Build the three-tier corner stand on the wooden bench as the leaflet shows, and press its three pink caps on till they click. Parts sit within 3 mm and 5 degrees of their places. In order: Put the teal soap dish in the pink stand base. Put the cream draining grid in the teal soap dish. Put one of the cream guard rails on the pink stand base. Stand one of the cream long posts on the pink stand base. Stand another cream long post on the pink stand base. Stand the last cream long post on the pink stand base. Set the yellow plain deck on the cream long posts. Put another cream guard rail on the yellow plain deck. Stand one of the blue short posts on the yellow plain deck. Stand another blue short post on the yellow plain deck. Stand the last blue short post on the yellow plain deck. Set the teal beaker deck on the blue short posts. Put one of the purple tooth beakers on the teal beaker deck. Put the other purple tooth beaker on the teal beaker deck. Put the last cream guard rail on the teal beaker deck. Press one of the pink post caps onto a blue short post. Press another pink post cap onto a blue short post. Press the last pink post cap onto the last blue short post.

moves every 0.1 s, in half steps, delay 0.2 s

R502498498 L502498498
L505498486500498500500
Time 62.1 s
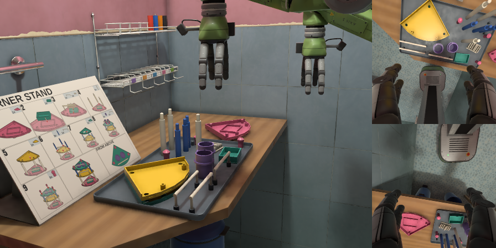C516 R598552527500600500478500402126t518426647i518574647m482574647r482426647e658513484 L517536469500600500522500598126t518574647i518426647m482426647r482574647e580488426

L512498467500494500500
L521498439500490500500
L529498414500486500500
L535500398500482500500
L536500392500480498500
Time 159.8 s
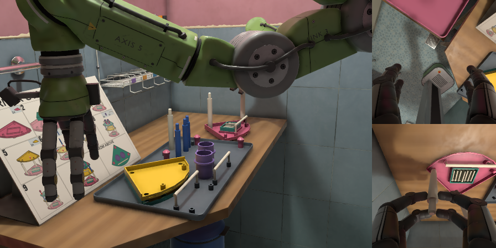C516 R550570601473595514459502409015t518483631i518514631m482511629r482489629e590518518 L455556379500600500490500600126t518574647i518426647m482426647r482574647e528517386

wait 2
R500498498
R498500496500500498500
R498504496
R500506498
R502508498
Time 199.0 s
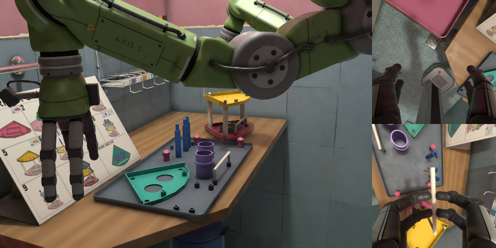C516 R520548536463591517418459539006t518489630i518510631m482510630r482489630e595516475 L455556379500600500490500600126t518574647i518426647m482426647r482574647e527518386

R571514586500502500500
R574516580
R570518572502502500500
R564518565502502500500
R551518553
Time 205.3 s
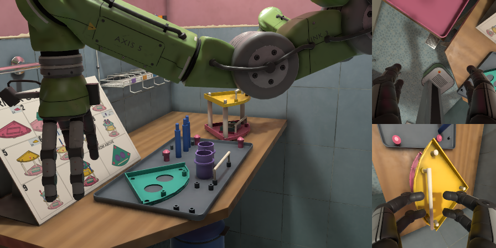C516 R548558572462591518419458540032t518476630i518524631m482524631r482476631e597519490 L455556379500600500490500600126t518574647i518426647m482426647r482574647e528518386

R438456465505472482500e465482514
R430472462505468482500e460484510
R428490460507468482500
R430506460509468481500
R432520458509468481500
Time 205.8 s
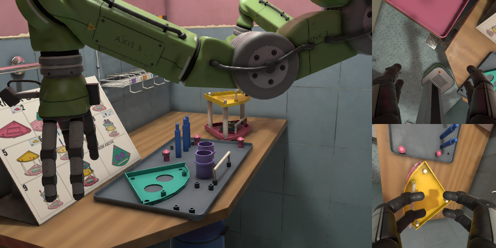C516 R534548565471595514407469519032t518476630i518524631m482524631r482476631e590514493 L455556379500600500490500600126t518574647i518426647m482426647r482574647e528518386

R432530460509468483500
R430538460511468485500
R430544460513468485500
R432546460515468487500
R434546460515470487500
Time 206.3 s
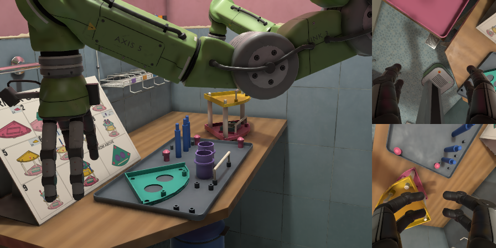C516 R516555554482597517402484489032t518476630i518524631m482524631r482476631e580515491 L455556379500600500490500600126t518574647i518426647m482426647r482574647e528518386

R438546461515470489500
R446544467514474491500
R456540472512478493500
R473534481508486498500
R489528491504492500500
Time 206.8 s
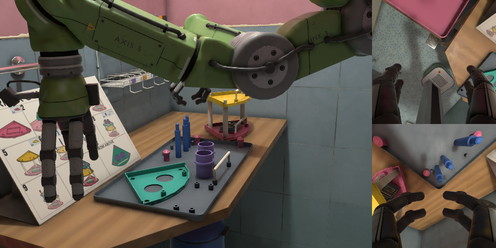C516 R499567545488596525407498463032t518476630i518524631m482524631r482476631e571519488 L455556379500600500490500600126t518574647i518426647m482426647r482574647e528518386

R500518498
hold
hold
R502498500
Re500490500
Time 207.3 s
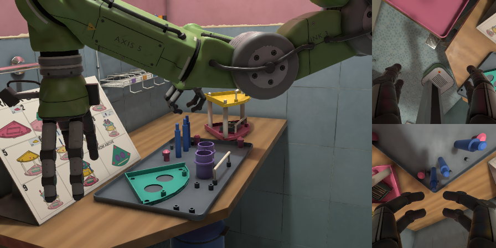C516 R497573544488596527409500458032t518476630i518524631m482524631r482476631e570522486 L455556379500600500490500600126t518574647i518426647m482426647r482574647e528518386

R502508500
R504520498
R504530498
R502534500
R502538500
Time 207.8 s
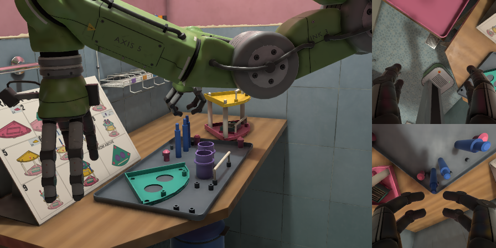C516 R497575543487596527409500458032t518476630i518524631m482524631r482476631e570521486 L455556379500600500490500600126t518574647i518426647m482426647r482574647e528517386

R502536500
R502530500
R502522500
R504512498
hold
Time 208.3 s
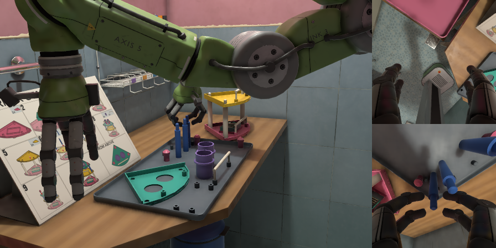C516 R497584544488596527409500458032t518476630i518524631m482524631r482476631e570524486 L455556379500600500490500600126t518574647i518426647m482426647r482574647e528517386

R502498500
hold
Rt500503500i500497500m500497500r500503500
Rt500506500i500495500m500495500r500505500
Ri500495500m500495500r500505500
Ri500495500m500495500r500505500
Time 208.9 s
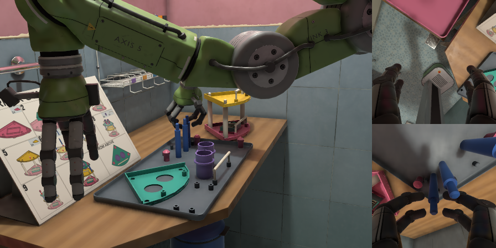C516 R497585543487596527409500458031t518477630i518523631m482523631r482477631e570524486 L455556379500600500490500600126t518574647i518426647m482426647r482574647e528517386

Rt500502500i500495500m500495500r500505500
Rt500502500i500495500m500495500r500505500
Rt500502500
Rt500503500
Rt500500499i500497499m500498499r500502499
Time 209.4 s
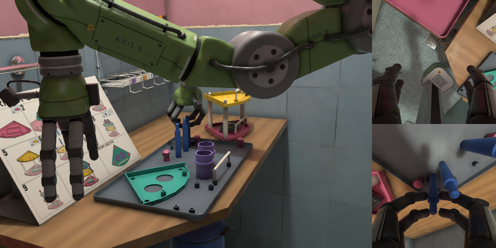C516 R497585543487596527409500458017t518483631i518516631m482515631r482485631e570524486 L455556379500600500490500600126t518574647i518426647m482426647r482574647e528517386

Rt500502498i500494496m500495497r500504497
Rt500503498i500491495m500492496r500507496
Rt500504497
Rt500506498i500491497m500494498r500506498
R502494500
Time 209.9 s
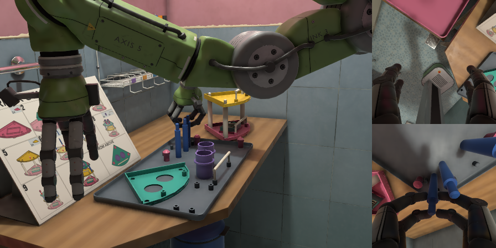C516 R497585543487596527409500458014t518483630i518513630m482509628r482490628e570524486 L455556379500600500490500600126t518574647i518426647m482426647r482574647e528517386

R502488500i500493497m500499500r500502500
R502478500t500504499i500494498m500501501r500500501
R502468500t500503499i500495498m500502501r500498501
R502460498t500502499i500496499m500503502r500498502
R502462498i500497498r500497501
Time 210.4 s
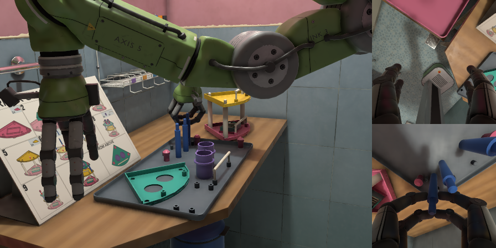C516 R497582544487596527409500458014t518484631i518513631m482507628r482493628e570524486 L455556379500600500490500600126t518574647i518426647m482426647r482574647e528517386

R504476500t500502499m500502501r500497501
Rt500502499i500498499m500502501r500498501
R502498500t500501499r500498501
hold
R502496500
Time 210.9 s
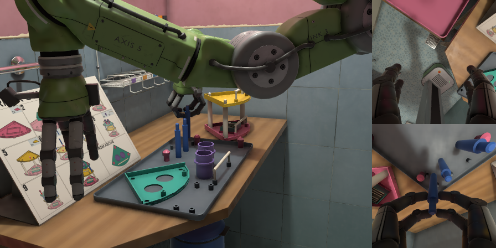C516 R497576543487596527409500458015t518483631i518514631m482510630r482489629e570522486 L455556379500600500490500600126t518574647i518426647m482426647r482574647e528517386

R504486506t500501500m500501500
R509472514
R513460527500498500500
R520450539500496500500t500502499
R527440551500494500500m500499500r500501500
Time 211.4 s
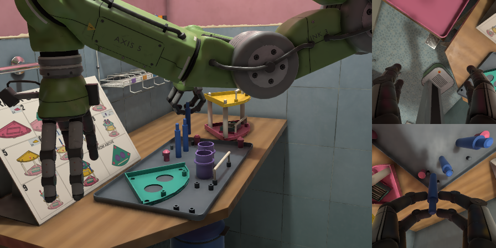C516 R498573545487596527409500458015t518483631i518514631m482511630r482489630e570521487 L455556379500600500490500600126t518574647i518426647m482426647r482574647e528517386

R531432560500494500500
R534428568500494498500i500497498
R534428570500494498500t500502499
R536432572500492498500
R536434572502492500500i500497499
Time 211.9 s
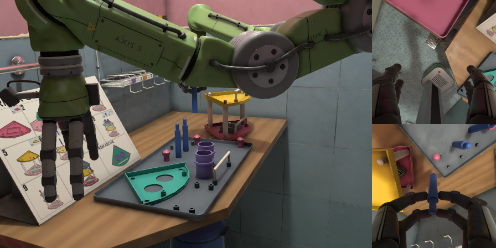C516 R504557560486596526412500453015t518483631i518514631m482511630r482489630e570514494 L455556379500600500490500600126t518574647i518426647m482426647r482574647e528517386

R538442576502492500500r500499500
R538452578502492498500m500501500
R538470574500494498500
R534486568500494500500
R529500557500494500500
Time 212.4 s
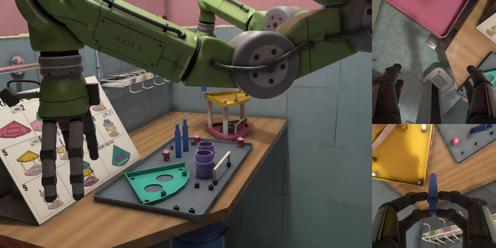C516 R513542580486596525416501447015t518483631i518514631m482511630r482489630e570505506 L455556379500600500490500600126t518574647i518426647m482426647r482574647e528517386

R522506543502496500500m500499500r500501500
R513516523
R506522508
R502516500
R502504498
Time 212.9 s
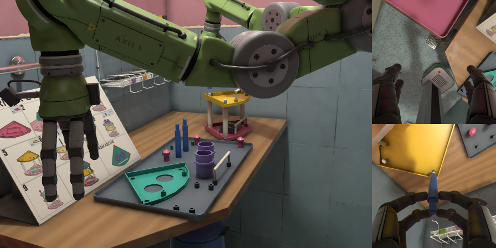C516 R518544591485596524417501444015t518483631i518514631m482511630r482489630e571501514 L455556379500600500490500600126t518574647i518426647m482426647r482574647e528517386

Rm500501500r500499500
Ri500498499
hold
R500502498498500502500
R500504496i500497499
R502506496m500499500r500501500
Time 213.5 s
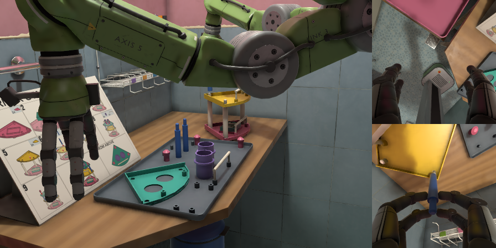C516 R518546591485596525417501444015t518483631i518514631m482511630r482489630e571503514 L455556379500600500490500600126t518574647i518426647m482426647r482574647e528517386

R502506496i500496498
R502508498
R502510498
R502518498i500497499
R502524498m500501500r500499500
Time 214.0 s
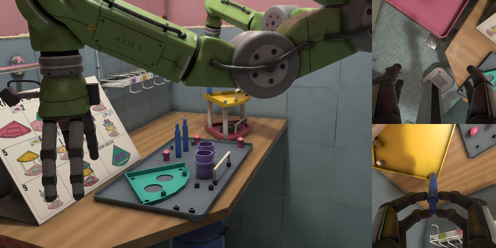C516 R518548591484596524417500444015t518483631i518514631m482510630r482489630e572503514 L455556379500600500490500600126t518574647i518426647m482426647r482574647e528517386

R502520498i500498499
R502510500
hold
Ri500497499
Rm500499500r500501500
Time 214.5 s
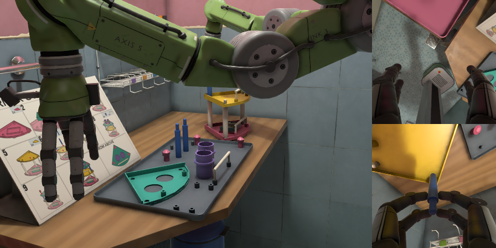C516 R518552591484596524417500444015t518483631i518514631m482511630r482489630e572505513 L455556379500600500490500600126t518574647i518426647m482426647r482574647e528517386

Ri500496498
Ri500497499
Rt500501500i500499500m500501500r500499500
Rt500499500i500501500
Rt500498500i500502500m500502500r500498500
Rt500498500i500502500m500503500r500497500
Rt500497500i500503500m500504500r500496500
Rt500495500i500506500m500508500r500492500
R502498498t500494500i500508499m500510500r500490500
Rt500496500
Rr500495501
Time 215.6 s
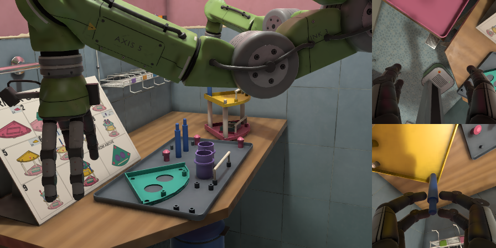C516 R518552591484596524417500444022t518479631i518518631m482515630r482485630e572506513 L455556379500600500490500600126t518574647i518426647m482426647r482574647e528517386

hold
hold
R502496498t500501500
R502482498
R502466498
R498446492
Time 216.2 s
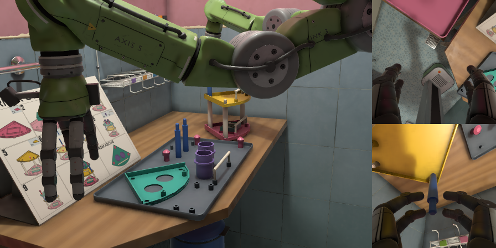C516 R518552591484596524417500444033t518476631i518524631m482523630r482477631e572506513 L455556379500600500490500600126t518574647i518426647m482426647r482574647e528517386

R495436480
R488440465
R481458447498502500500e491494476
R472482429498504500500e490510462
R465504414500504500500e491520450
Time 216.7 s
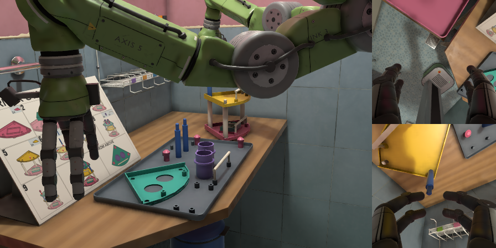C516 R517540588484596524417500444032t518476631i518524631m482523630r482476631e571501512 L455556379500600500490500600126t518574647i518426647m482426647r482574647e528517386

R463528406500504500500e497530444
R463546404498504500500
R463558408498506500500
R463564412
R465568416500504500500
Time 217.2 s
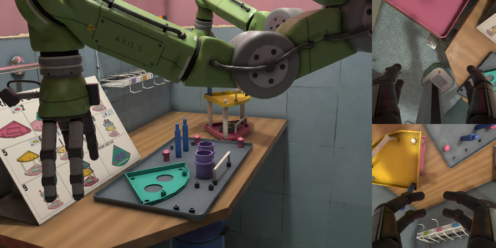C516 R508542566484596525415500447032t518476631i518524631m482523630r482476631e570507499 L455556379500600500490500600126t518574647i518426647m482426647r482574647e528517386

R468568418500504500500
R472566421500504502500
R474562429
R479556441498502500500
R481548453498502500500
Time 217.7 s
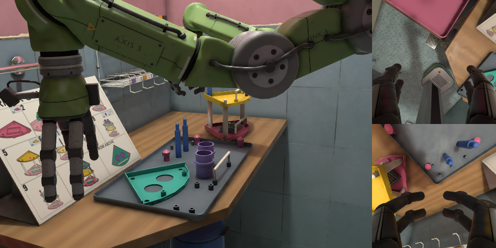C516 R499560545485595526413500451032t518476631i518524631m482523630r482476631e571516487 L455556379500600500490500600126t518574647i518426647m482426647r482574647e528517386

R488540471
R495532484
R502518496
R502504498500500502500
R504498500
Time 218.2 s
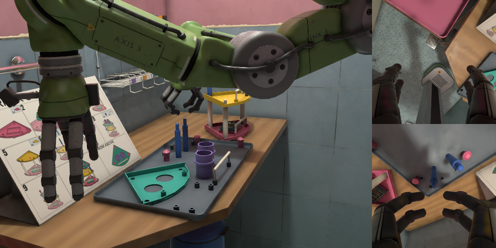C516 R494572534486596526412500452032t518476631i518524631m482523630r482476631e571520482 L455556379500600500490500600126t518574647i518426647m482426647r482574647e528517386

hold
R502500500
R502508500
R504518498
R504530498502500498500
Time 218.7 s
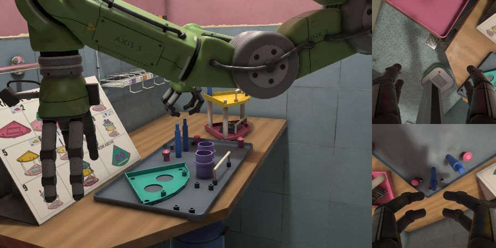C516 R494573534485595526412499452032t518476631i518524631m482523630r482476631e572521482 L455556379500600500490500600126t518574647i518426647m482426647r482574647e528517386

R502536500
R502538500500500500500
R502536500
R502530500
R502522500
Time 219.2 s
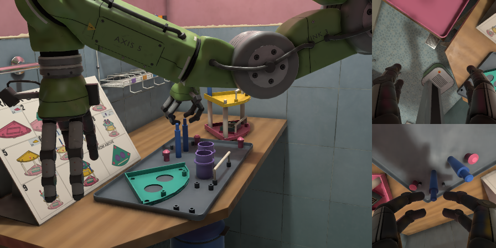C516 R495580534486596526412501452032t518476631i518524631m482523630r482476631e572523482 L455556379500600500490500600126t518574647i518426647m482426647r482574647e528517386

R504512500
hold
hold
hold
hold
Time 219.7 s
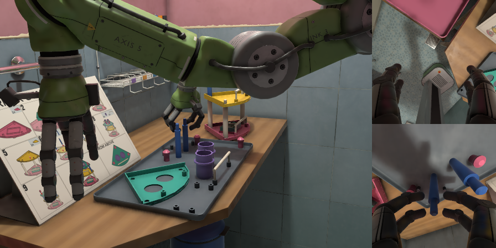C516 R495586534486596526412500452032t518476631i518524631m482523630r482476631e572525482 L455556379500600500490500600126t518574647i518426647m482426647r482574647e528517386

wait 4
Rt500506500i500494500m500495501r500505500
Rt500510500i500489500m500490501
Rt500504500m500495500r500505500
Rt500502500i500495500m500495500r500505500
Rt500496500i500499500m500497500r500505500
Rt500498499i500499499m500498499r500502499
Rt500500498i500495497m500495497r500503497
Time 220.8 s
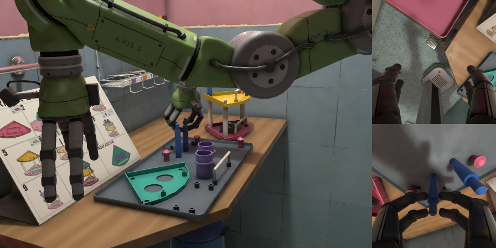C516 R495586534486596526412500452017t518482631i518515631m482517631r482482631e572525482 L455556379500600500490500600126t518574647i518426647m482426647r482574647e528517386

Rt500506498i500490496m500491496r500507496
R502496500t500506498m500491496r500508496
R502492500t500506498i500492497r500506498
R502482500t500506498i500491496m500496499r500504499
R504472500
